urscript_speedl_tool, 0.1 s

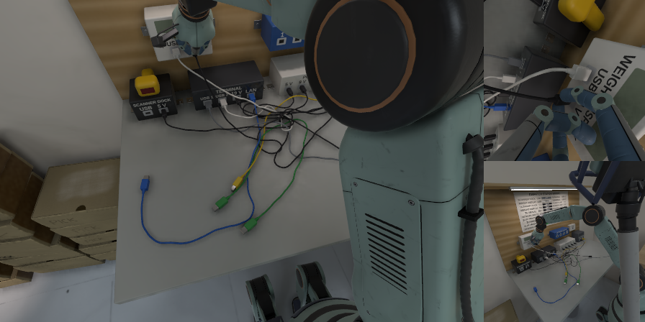R -125 337 574, -21 85 49, -15 -52 84, 18, tips 0 29 103, 9 -3 142, -13 -3 144. Base. Head -15 56. Camera 1371, 0 83 56, 100 0 0

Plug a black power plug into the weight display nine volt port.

speedl(in_tool([-0.001, 0.020, 0.009, 0.01, -0.54, -0.34]), a=5)
rq_move(227)
set_thumb([0.000, 0.000, 0.000])
set_index([0.000, 0.000, 0.000])
set_middle([0.000, 0.000, 0.000])
set_base([0.000, 0.000, 0.00])
set_head([0.00, 0.00])
